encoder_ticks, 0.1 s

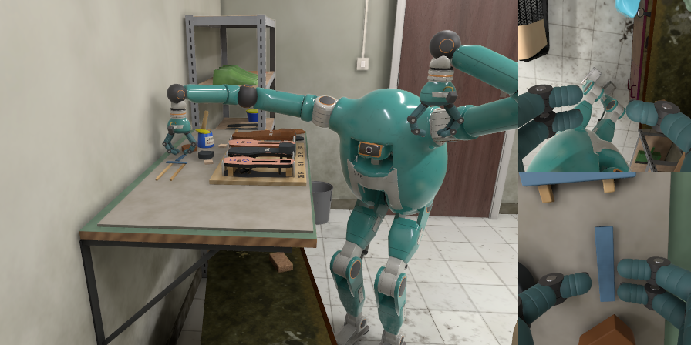R joints 102 91 -70 53 98 -95 47, 531 -604 24, 1 0 -100, 51 -86 0, 20, tips 0 -19 129, 12 18 130, -12 18 130. L joints 128 92 -55 116 -54 115 16, 367 273 199, 0 0 -100, 65 -76 0, 35, tips 0 27 130, 12 -26 131, -12 -26 131. Torso joints 372. Base. Camera 1471 616 466, -71 -62 -33, -65 76 -1
3207,3078,1255,2653,3162,961,2588,20,0,-19,129,12,18,130,-12,18,130,3506,3092,1424,3367,1437,3356,2224,35,0,27,130,12,-26,131,-12,-26,131,372,0,0,2048

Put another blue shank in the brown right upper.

3208,3070,1253,2643,3158,958,2586,21,0,-19,129,12,19,130,-12,19,130,3506,3092,1424,3366,1437,3356,2224,35,0,26,130,12,-25,131,-12,-25,131,372,0,0,2048
